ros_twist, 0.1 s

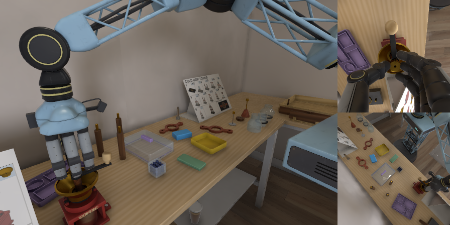R 462 680 189, 0 0 -100, -100 -3 0, 22, tips 0 -20 175, 30 15 176, 0 25 179, -30 15 176. Camera 0 687 467, 79 -51 -34, -54 -84 -1

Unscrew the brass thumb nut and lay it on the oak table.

twist: {linear: {x: -0.002, y: 0.007, z: -0.001}, angular: {x: 0.00, y: -0.02, z: 1.70}}
gripper: {position: 0.007}
thumb: {thumb_x: 0.000, thumb_y: 0.000, thumb_z: 0.000}
index: {index_x: 0.000, index_y: 0.000, index_z: 0.000}
middle: {middle_x: 0.000, middle_y: 0.000, middle_z: 0.000}
ring: {ring_x: 0.000, ring_y: 0.000, ring_z: 0.000}
